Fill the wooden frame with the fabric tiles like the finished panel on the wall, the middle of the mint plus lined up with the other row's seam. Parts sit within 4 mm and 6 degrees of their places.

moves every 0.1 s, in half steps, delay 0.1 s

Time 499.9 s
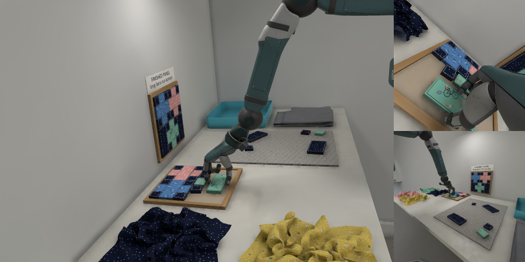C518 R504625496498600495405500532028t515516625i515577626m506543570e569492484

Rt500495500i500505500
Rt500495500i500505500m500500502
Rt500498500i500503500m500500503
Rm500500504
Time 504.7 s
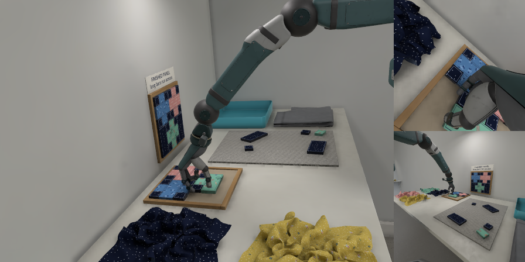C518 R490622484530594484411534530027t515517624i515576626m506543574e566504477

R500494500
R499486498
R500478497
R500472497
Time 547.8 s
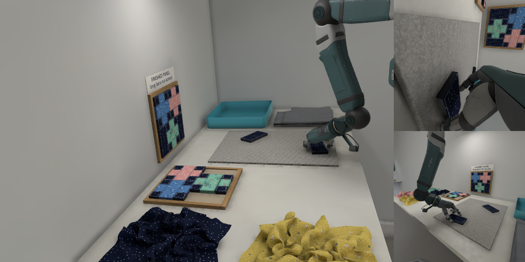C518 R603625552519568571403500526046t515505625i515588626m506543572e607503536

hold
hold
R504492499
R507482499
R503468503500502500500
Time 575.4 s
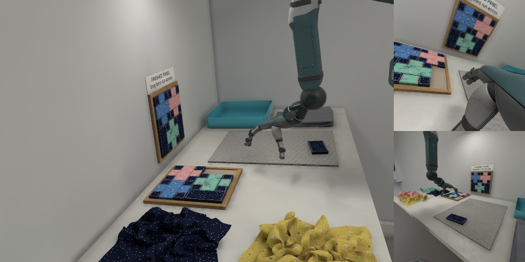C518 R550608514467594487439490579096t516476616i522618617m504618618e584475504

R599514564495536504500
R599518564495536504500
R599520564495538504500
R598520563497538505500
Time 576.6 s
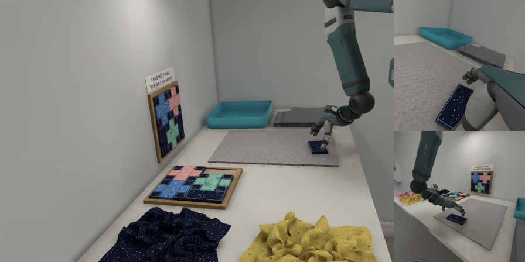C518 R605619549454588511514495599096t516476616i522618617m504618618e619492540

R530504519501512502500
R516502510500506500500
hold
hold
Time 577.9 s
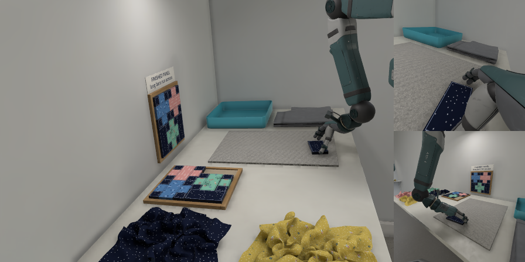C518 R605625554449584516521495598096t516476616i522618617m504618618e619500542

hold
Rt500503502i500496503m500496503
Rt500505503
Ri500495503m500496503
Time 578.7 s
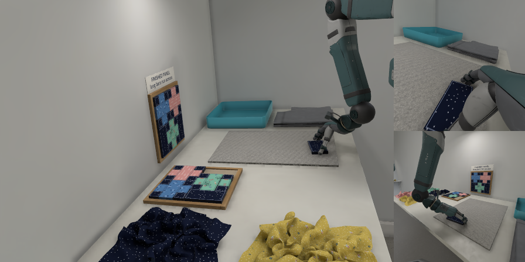C518 R605625554449584516521495598096t516480619i521611622m505612622e619500542

Rt500501500i500497501m499497501
hold
R497500500499498498500
R496502501499496496500t500503501i500498501m500496501
R494502502496492490500m500496501
R494500502497486484500
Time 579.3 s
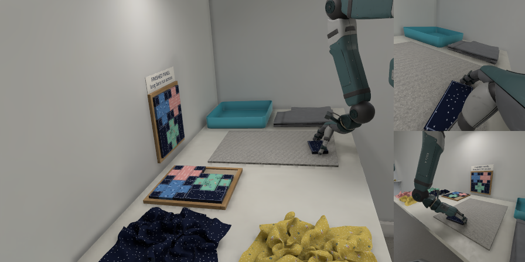C518 R605625554450586515519494598096t516482619i521608623m505612623e619499541

R493500501494482478500
R493500501494478476500t499502500
R493500501496476474500i499497501
R494502500496474474500
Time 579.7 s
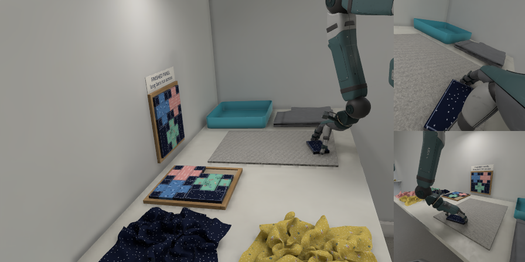C518 R605625554463593507505495600096t516482619i522609622m504611623e618493540

R494502500499472474500
R493502498499472474500
R492502499500470476500
R493502498501470477500
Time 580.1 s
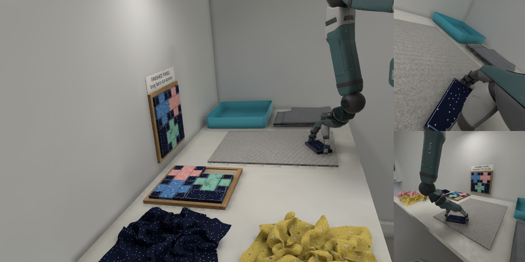C518 R605626554479598501485496599096t516482619i520610622m504611623e618489539

R493502498503472479500
R493502498501474480500
R496502498502478485500
R496500498502482487500t498502501i501495502m501498501
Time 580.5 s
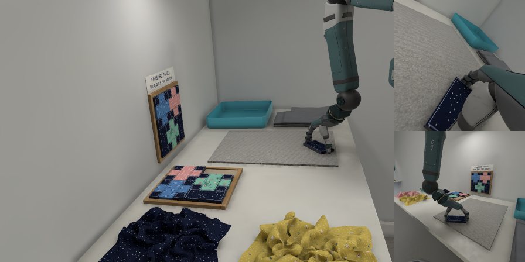C518 R604626554494600500466497594096t516482619i520610622m504610623e616487538

R496500498501488492500
R497502500500492494500
hold
hold
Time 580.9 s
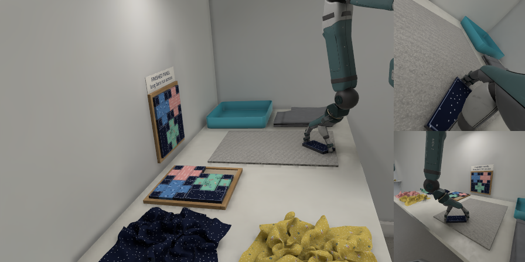C518 R604626554499600502459498591096t515481619i521611622m505610624e616486537

Rt499501500i501495502m500499500
Rt499502501
hold
R499494498t500503501i501494502
R499484498
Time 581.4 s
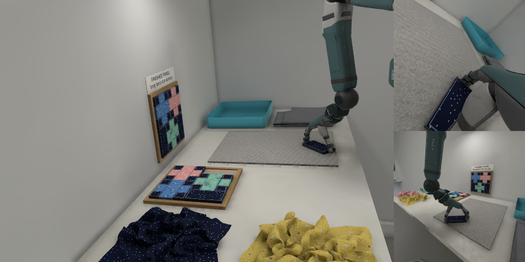C518 R604626554499600502459498591096t514481619i521610622m505611623e616486537

R489472496500496500500
R475460490500492500500
R450460483500484500500
R424474471500476497500
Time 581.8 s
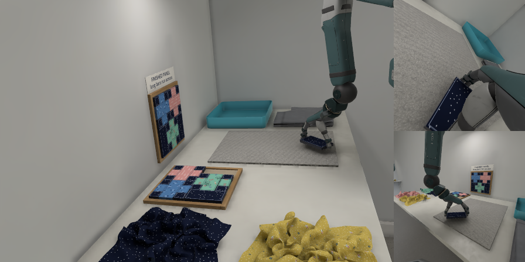C518 R599619552499600502453498588096t515481619i522610622m505611623e613478533

R402488464500470497500
R392496459502468499500
R388498457500468500500
R387500456500468500500t501502501i499495502
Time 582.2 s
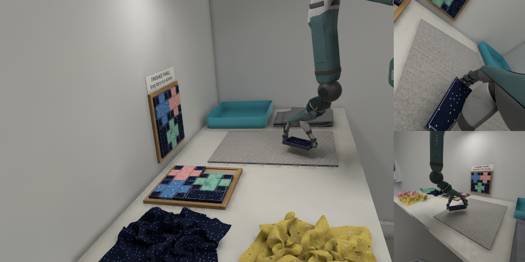C518 R578617545500600502435499576096t515481619i522610622m505611623e600477523

R387500456500470500500
R387500456500470500500
R387500456502472499500
R388500455502474499500
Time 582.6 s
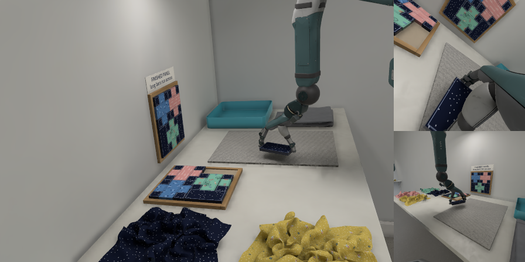C518 R556617536501600503420499560096t516481619i521610622m505610623e589477513

R388500455501476502500
R389498456501476502500
R389498456502476499500
R389500456502478499500
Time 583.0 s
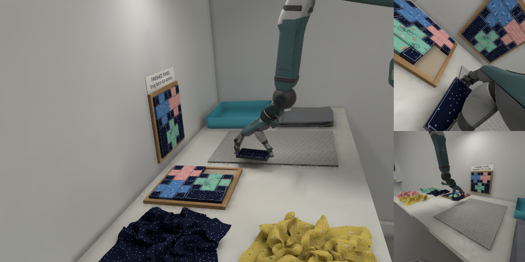C518 R533617528501600505411499545096t516481619i521610622m505610623e581480503

R396508458501482502500
R409516463501484502500
R435528472501488502500
R466536485
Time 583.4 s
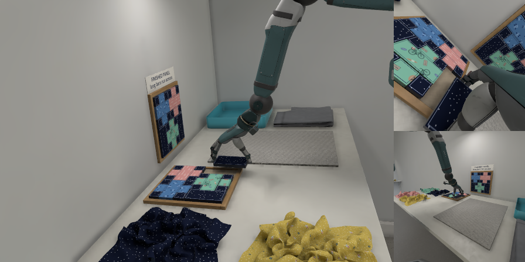C518 R514620521501600506406499534096t516481619i521610622m505610623e575487497

R489534494
R497518497
R499506498500500500500
R500502500
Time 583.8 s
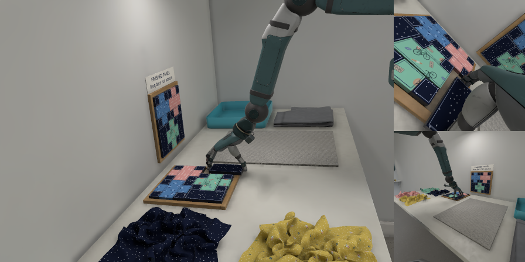C518 R513625520500600505406499534096t515481619i521610622m505610623e574492496

hold
hold
R499502496502498499500
R496502493502494499500
R494502490504492499500
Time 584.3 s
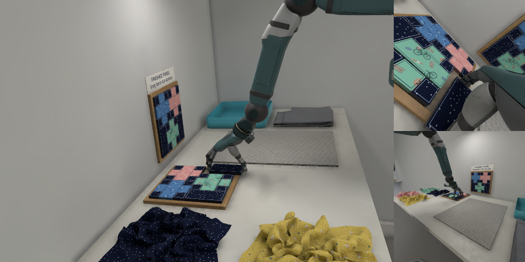C518 R513625520501600506406499533096t515481619i521610622m504610623e574492496

R491502487504492499500
R492502485503494500500
R495502488500498500500
R499502493497500497500
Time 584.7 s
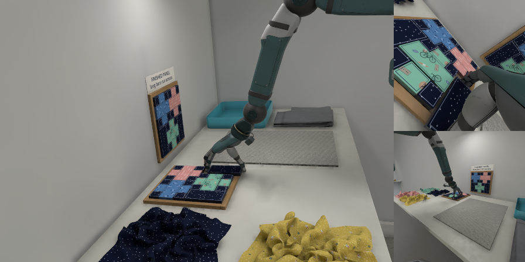C518 R511625517501600508404499528096t515481619i521610622m504610623e573492494

R499502498498500494500t500502500i500496501
Rt500501500i500499500
R500502500t500499499i500501499m500501499
Rt500497498i500503498m500504498
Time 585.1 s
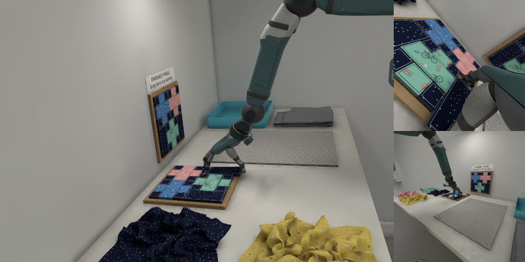C518 R511625516504600507404502528096t515481619i521611622m504610623e573492494

Rt505494497i500505497m500506497
Rt498494497i500507496m500507496
Rt499498499i500505497m500504497
hold
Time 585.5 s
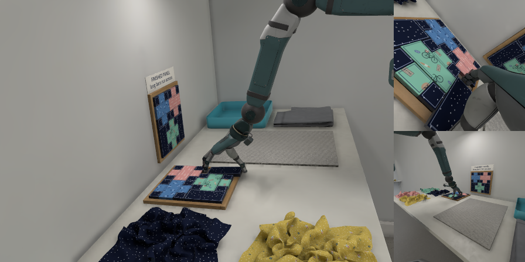C518 R511625516504600507404501528096t516474616i521617618m504617620e573493494

hold
Rt500501500
Ri500499500
R500498500
hold
R500496500502500506500
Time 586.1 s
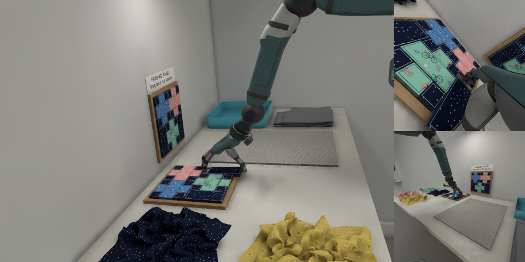C518 R511625516503600507404501528096t515476616i521617617m504618619e573492494

R503494500506500513500
R504490499509500519500
R503488500507500520500
R496492501505500514500
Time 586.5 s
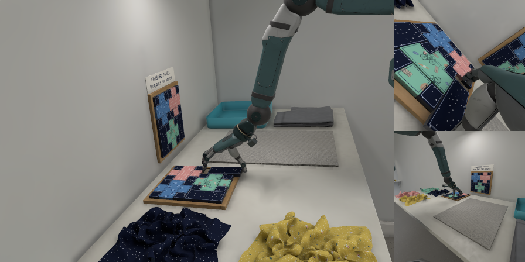C518 R511623517492599512405489528096t515476616i521617617m504618619e573492494

R487498503
R481500506
R481500506
R484500506
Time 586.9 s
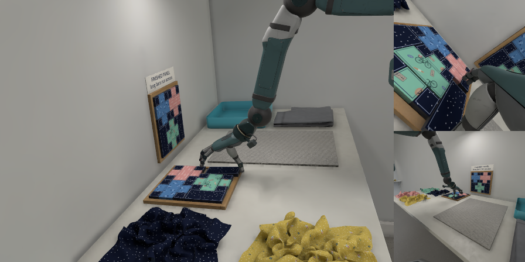C518 R508623518489599513405486528096t515476616i521617617m504618619e573493494

R486500505
R487500503
R487500503
R496498501
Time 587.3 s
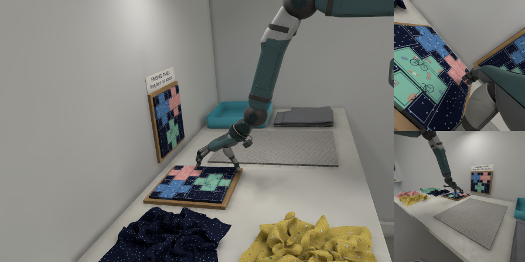C518 R505623518489599512405486528096t515476616i521617617m504618619e572494494

R503498500
R504498499
hold
hold
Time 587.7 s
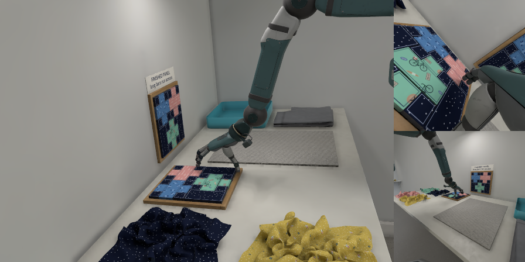C518 R505623518489599512405486528096t515476616i521617617m504618619e572494494

hold
R504492499
R509480498
R507466496499500498500
R509456492
R520444474493502495500
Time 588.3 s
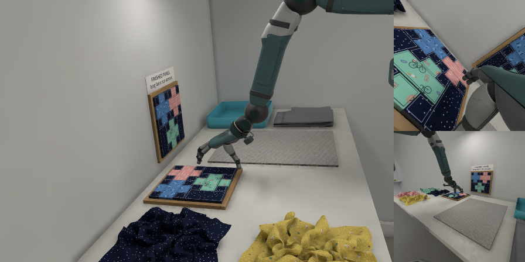C518 R507618518490599512405487528096t515476616i521617617m504618619e574487493

R537436457486506493500
R547430445485506492500
R549432444485506492500
R541440450485506492500
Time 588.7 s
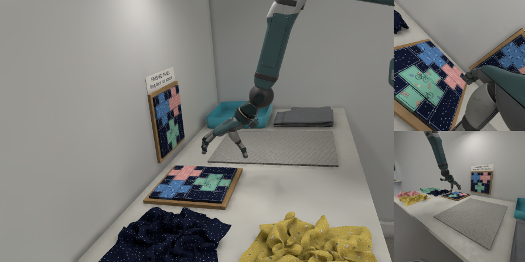C518 R515605509494600504405493532096t515476616i521617617m504618619e579471488

R534452457488506492500
R525468470490504495500
R515480481495502497500
R505490490
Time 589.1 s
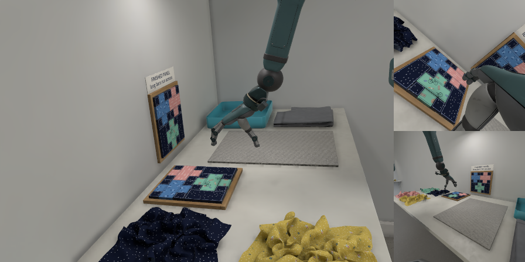C518 R521596501498600497407499536096t515476616i521617617m504618619e584462485

R500496497499500498500
hold
R500500500
hold
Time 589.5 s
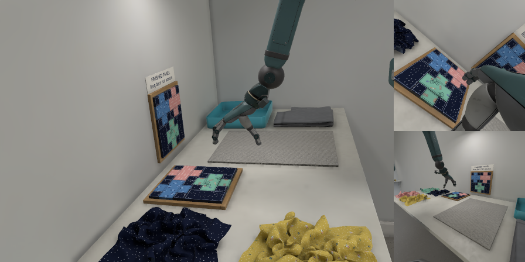C518 R522595500499600496407500536096t515476616i521617617m504618619e584462484

hold
hold
hold
hold
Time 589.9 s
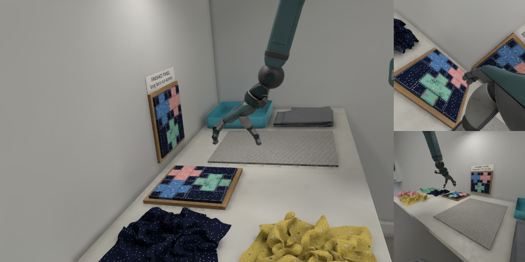C518 R522595500499600496407500536096t515476616i521617617m504618619e584462484

hold
hold
hold
hold
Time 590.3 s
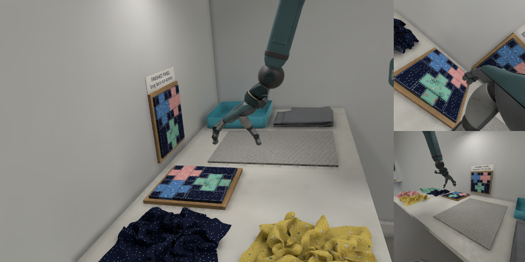C518 R522595500499600496407500536096t515476616i521617617m504618619e584462484

done
